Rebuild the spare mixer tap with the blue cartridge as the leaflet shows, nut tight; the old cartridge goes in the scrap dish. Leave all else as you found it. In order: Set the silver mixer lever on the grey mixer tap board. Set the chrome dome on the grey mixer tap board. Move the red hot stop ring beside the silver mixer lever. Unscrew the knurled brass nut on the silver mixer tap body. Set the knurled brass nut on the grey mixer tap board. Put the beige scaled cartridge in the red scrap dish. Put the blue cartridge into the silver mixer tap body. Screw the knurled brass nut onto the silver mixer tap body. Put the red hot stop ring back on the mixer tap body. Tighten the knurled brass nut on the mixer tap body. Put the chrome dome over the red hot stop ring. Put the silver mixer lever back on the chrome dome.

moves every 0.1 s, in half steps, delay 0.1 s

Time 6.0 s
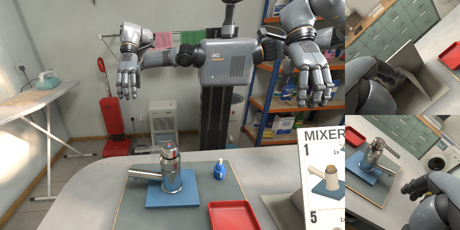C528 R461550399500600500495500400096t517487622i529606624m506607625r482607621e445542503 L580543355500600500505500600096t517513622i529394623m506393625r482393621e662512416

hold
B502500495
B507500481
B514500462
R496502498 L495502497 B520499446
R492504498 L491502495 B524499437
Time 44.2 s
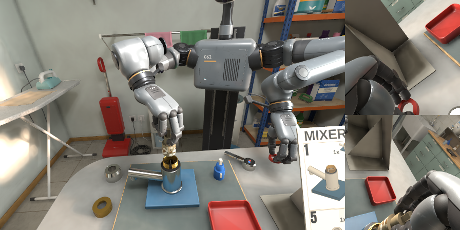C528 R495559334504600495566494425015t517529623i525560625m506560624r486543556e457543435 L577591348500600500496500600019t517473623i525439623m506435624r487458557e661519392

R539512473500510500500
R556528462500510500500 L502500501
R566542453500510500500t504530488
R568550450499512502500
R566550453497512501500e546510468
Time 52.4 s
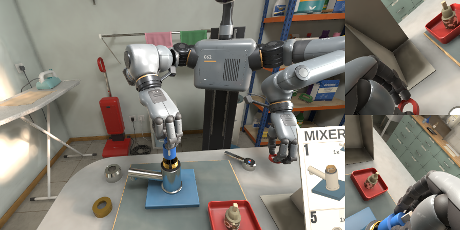C528 R495564334503600495545495411015t516528623i525560625m506560624r486542556e454545438 L577591348500600500496500600019t517473623i525439623m506435624r487458557e661519392

R499522497501504498500
R501524498501504498500
R501520498
R500518500
R500518500
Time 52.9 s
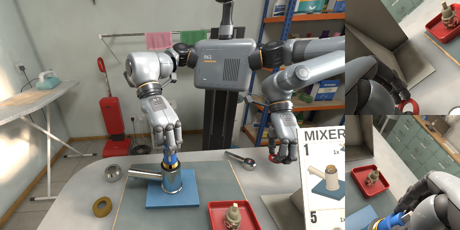C528 R495570334503600496543495410015t517528623i525560625m506560624r486542556e455548439 L577591348500600500496500600019t517473623i525439623m506435624r487458557e661519392

R500518500
R500518500
R500518500
R500518500
R500516500
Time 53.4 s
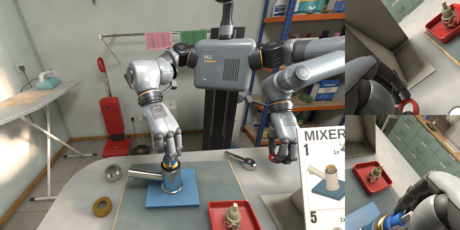C528 R495574334503600496543495410015t517528623i525560625m506560624r486542556e455550440 L577591348500600500496500600019t517473623i525439623m506435624r487458557e661519392

R500516500
hold
hold
hold
R498508499500498500500t501510497i500494498m500496498
Rt500501500i500500501m500500501
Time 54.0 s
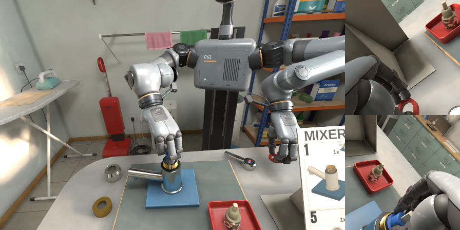C528 R495575334503600495543494410015t517528623i525560625m506560624r486542556e455551440 L577591349500600500496500600019t517473623i525439623m506435624r487458557e661519392

Rt500499500i500501500m500501500
R498506499t500499500i500502500m500502500
R500490500t500498499i500502499m500502499
R500468500t500498500i500503500m500503500
R500450500t500492500i501511499m500510500r500499504
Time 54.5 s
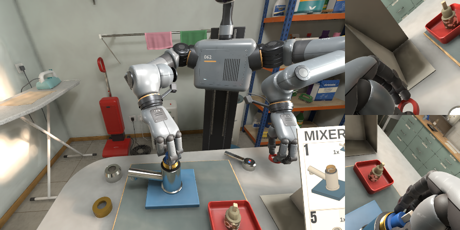C528 R495574334503600495544494410021t516525623i525563625m506563624r486542556e455549440 L577591348500600500496500600019t517473623i525439623m506435624r487458557e661519392

R497448501500502500500t500488501i501515500m500515501r500499505
R481468497502508501500t500484501i502518500m500518501r500500506
R463492489502516501500t500483500i502517500m500518500r500499506
R440516484502518501500t500482500i502517500m500518500r500499505 L498500499
R424532480502514501500t500484500i501515500m500516500
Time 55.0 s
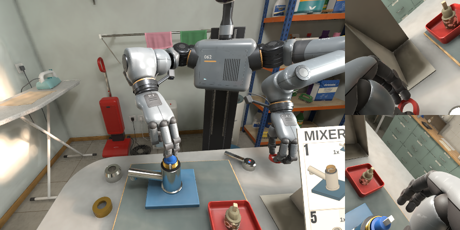C528 R489566332502600496536495407064t516506624i527586625m506586625r487541564e454546439 L577591348500600500496500600019t517473623i525439623m506435624r487458557e661519392

R416542480500514500500t500492500e494502506
R414544479500514500500r500500501
R414546479502514501500
R416548478502516501500
R419548477499516502500
